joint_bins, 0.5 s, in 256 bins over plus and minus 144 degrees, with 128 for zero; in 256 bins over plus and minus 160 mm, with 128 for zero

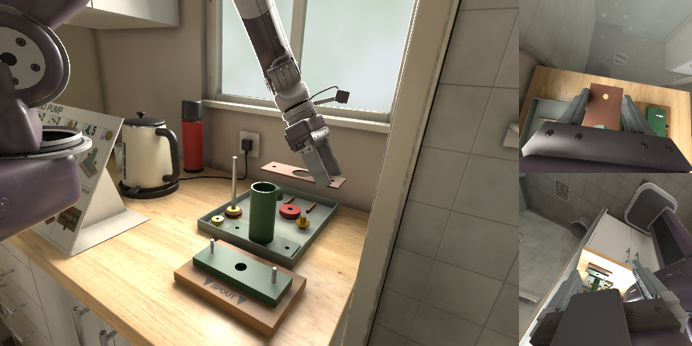R joints 4 7 -6 133 34 51 27, 342 -111 323, 3 43 -90, -80 -53 -28, 94. L joints 67 36 14 97 -117 -34 -121, 348 571 182, 55 1 -83, 0 -100 -2, 59. Torso joints 860. Base. Camera 493 44 375, -47 81 -35, 85 52 6

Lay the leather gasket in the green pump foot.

128 128 128 128 128 128 128 255 121 112 142 144 157 133 103 133 128 128 128 128
